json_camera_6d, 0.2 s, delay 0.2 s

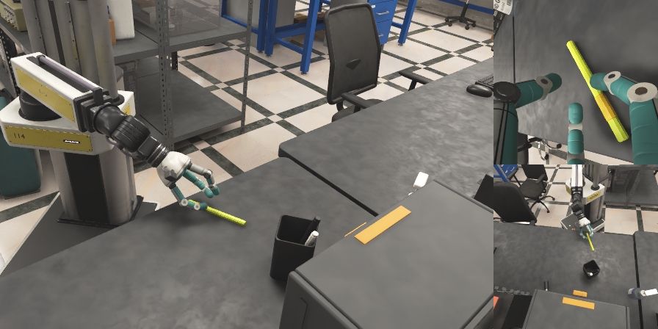R -98 81 1077, 75 63 20, -62 55 56, 37, tips 0 -27 146, 23 14 147, -23 13 147. Camera 746, 6 -82 -58
{"arm": {"position": [-0.098, 0.081, 1.077], "rotation": [-0.247, 0.545, -0.801, -0.615, 0.550, 0.565], "gripper": 0.037, "thumb": [0.000, -0.027, 0.146], "index": [0.023, 0.014, 0.147], "middle": [-0.023, 0.013, 0.147]}}

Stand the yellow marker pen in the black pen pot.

{"arm": {"position": [-0.107, 0.092, 1.091], "rotation": [-0.344, 0.532, -0.773, -0.658, 0.450, 0.603], "gripper": 0.037, "thumb": [0.000, -0.027, 0.146], "index": [0.024, 0.014, 0.147], "middle": [-0.023, 0.013, 0.147]}}
